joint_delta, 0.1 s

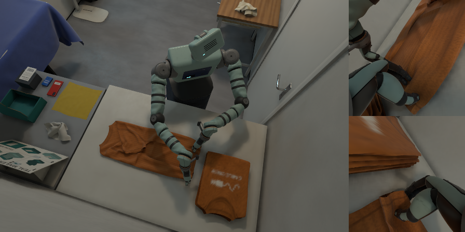R joints 77 35 -38 54 62 -81 60, 743 -220 16, -4 1 -100, 99 -15 -4, 28, tips 12 18 104, 18 59 105, 3 59 105. L joints 83 20 -59 78 76 -73 40, 570 -111 16, 0 0 -100, -62 79 0, 29, tips 12 -18 105, 18 -59 105, 3 -59 105. Torso joints 153. Base. Camera 896 -350 1315, -40 11 -91, 24 97 1

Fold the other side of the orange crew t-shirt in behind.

R493504500512498499506493t500504500i500495500m500496500 L502494500488501503493492t500495500i500504500m500505500 B500500500
